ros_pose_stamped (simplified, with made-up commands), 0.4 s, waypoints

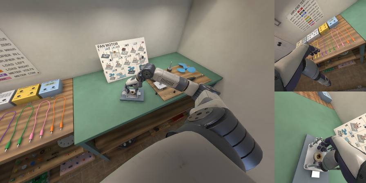R 510 -286 36, -1 0 -100, 82 57 0, 40, tips 15 19 125, 24 74 126, 6 74 125, -10 40 63, -21 39 57. L 380 400 304, 0 0 -100, -100 0 0, 96, tips 15 12 123, 21 -106 124, 4 -106 125, -13 -107 122, -28 -104 102. Base. Camera 114 -47 530, 55 -40 -73, -59 -81 0
right_pose: {position: {x: 0.5096, y: -0.2864, z: 0.0362}, orientation: {x: -0.465, y: -0.885, z: 0.001, w: 0.003}}
right_gripper: {position: 0.0403}
right_thumb: {thumb_x: 0.0151, thumb_y: 0.0190, thumb_z: 0.1247}
right_index: {index_x: 0.0241, index_y: 0.0740, index_z: 0.1255}
right_middle: {middle_x: 0.0063, middle_y: 0.0745, middle_z: 0.1254}
right_ring: {ring_x: -0.0098, ring_y: 0.0399, ring_z: 0.0627}
right_little: {little_x: -0.0213, little_y: 0.0390, little_z: 0.0571}
left_pose: {position: {x: 0.3804, y: 0.4001, z: 0.3040}, orientation: {x: 0.707, y: -0.707, z: 0.000, w: 0.000}}
left_gripper: {position: 0.0960}
left_thumb: {thumb_x: 0.0151, thumb_y: 0.0120, thumb_z: 0.1231}
left_index: {index_x: 0.0211, index_y: -0.1057, index_z: 0.1242}
left_middle: {middle_x: 0.0040, middle_y: -0.1062, middle_z: 0.1253}
left_ring: {ring_x: -0.0125, ring_y: -0.1069, ring_z: 0.1215}
left_little: {little_x: -0.0281, little_y: -0.1044, little_z: 0.1022}
base: {forward: 0.0000, left: 0.0000, turn_left: 0.000}

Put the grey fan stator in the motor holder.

right_pose: {position: {x: 0.5093, y: -0.2866, z: 0.1103}, orientation: {x: -0.465, y: -0.885, z: 0.001, w: 0.003}}
right_gripper: {position: 0.0404}
right_thumb: {thumb_x: 0.0150, thumb_y: 0.0188, thumb_z: 0.1247}
right_index: {index_x: 0.0241, index_y: 0.0741, index_z: 0.1255}
right_middle: {middle_x: 0.0063, middle_y: 0.0742, middle_z: 0.1253}
right_ring: {ring_x: -0.0098, ring_y: 0.0404, ring_z: 0.0658}
right_little: {little_x: -0.0206, little_y: 0.0387, little_z: 0.0593}
base: {forward: 0.0000, left: -0.0001, turn_left: 0.000}
